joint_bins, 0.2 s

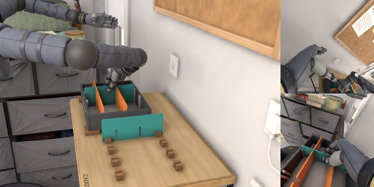R joints 86 42 -101 79 139 -66 -54, 504 -135 911, -40 14 -90, 16 98 8, 1, tips 15 35 124, 24 52 125, 3 51 125, -10 38 59, -21 38 54. L joints 106 66 -116 101 29 18 145, 599 187 1137, 7 -99 -14, -100 -6 -6, 96, tips 15 12 123, 21 -106 124, 4 -106 125, -13 -107 122, -28 -104 102. Torso joints 674. Camera 143 -1235 1373, 39 84 -39, 91 -41 2

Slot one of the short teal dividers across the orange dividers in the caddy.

128 128 128 128 128 128 128 21 128 125 128 128 131 129 128 131 128 128 128 128 128 128 128 128 128 128 128 128 128 128 255 128 128 128 128 128 128 128 128 128 128 128 128 128 128 128 128
